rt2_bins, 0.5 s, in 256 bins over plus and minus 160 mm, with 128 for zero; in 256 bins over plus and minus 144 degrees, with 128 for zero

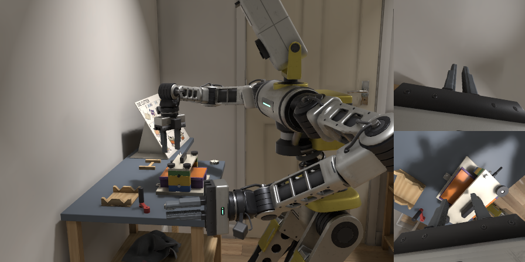R 399 -251 145, 0 1 -100, -80 -60 0, 50. L 429 369 169, 100 0 0, 0 0 100, 13. Base. Camera 457 1155 511, -11 -97 -21, -99 11 -2

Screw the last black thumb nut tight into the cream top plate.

0 122 41 105 128 128 166 140 128 128 128 128 128 128 225 128 128 128
